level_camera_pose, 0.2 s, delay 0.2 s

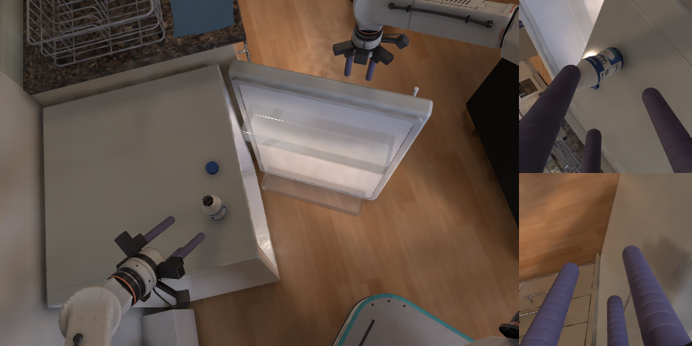R 170 921 609, 0 100 -1, 68 -1 -74, 50. L -247 779 138, 34 71 62, -34 71 -62, 70. Camera 1744, -11 94 33, 99 11 0
R542730402500600499568499426050 L438695285534571562466571438070

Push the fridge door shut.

R539735389500600500561500421050
